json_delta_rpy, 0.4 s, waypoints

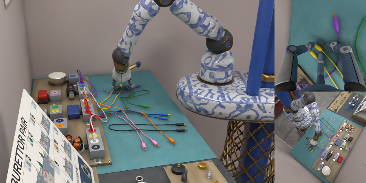R 483 -121 839, 4 -62 -78, -5 78 -62, 29, tips 0 -26 147, 19 12 145, -16 11 145. Base. Camera 350 1391 1476, 4 -91 -41, -100 -4 1

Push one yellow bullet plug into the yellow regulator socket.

{"arm": {"position": {"x": 3.0, "y": -0.6, "z": -17.7}, "rotation": {"roll": -1.0, "pitch": 0.0, "yaw": 6.5}, "grip": 0.22, "thumb": {"thumb_x": 0.0, "thumb_y": 0.2, "thumb_z": -0.1}, "index": {"index_x": 1.8, "index_y": -10.7, "index_z": 0.8}, "middle": {"middle_x": -8.2, "middle_y": -4.0, "middle_z": -1.0}}, "base": {"forward": -0.1, "left": 0.2, "turn_left": 0.1}}
